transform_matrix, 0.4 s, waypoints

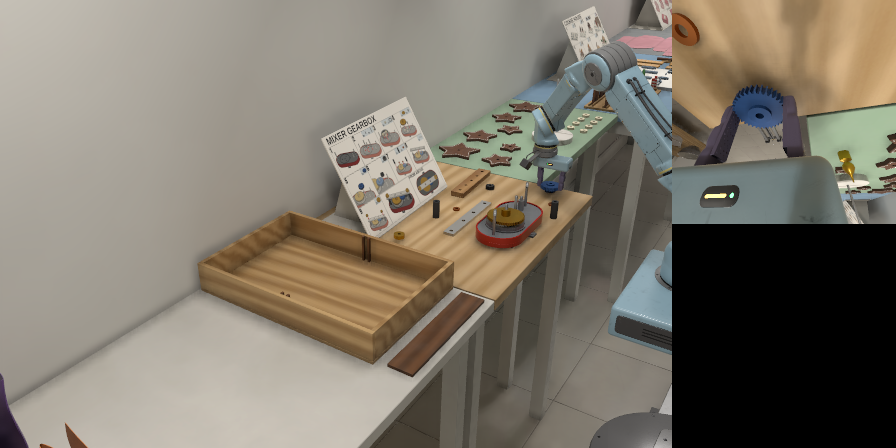R 535 -240 879, -1 0 -100, 100 0 -1, 51. Base. Camera -121 1568 1702, 56 -70 -46, -79 -61 -4
matrix: -0.004 1.000 -0.008 0.535 1.000 0.004 -0.001 -0.240 -0.001 -0.008 -1.000 0.879; gripper: 0.051
base: 0.000 0.000 0.000

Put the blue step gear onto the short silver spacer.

matrix: -0.004 1.000 -0.007 0.535 1.000 0.004 -0.001 -0.218 -0.001 -0.007 -1.000 0.946; gripper: 0.040
